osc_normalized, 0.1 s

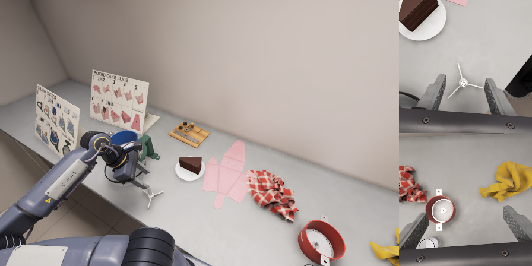R 422 -287 356, 49 9 -87, 18 -98 0, 110. L 243 440 144, 30 -34 -89, -74 -67 0, 56. Base. Head 35 42. Camera 39 49 723, 61 43 -67, 57 -82 0

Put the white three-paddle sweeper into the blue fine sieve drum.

[0.000, 0.000, 0.000, 0.000, 0.000, 0.000, -0.99, 0.005, -0.005, -0.082, 0.000, 0.000, 0.000, 0.29, 0.000, 0.000, 0.000, 0.000, 0.000]
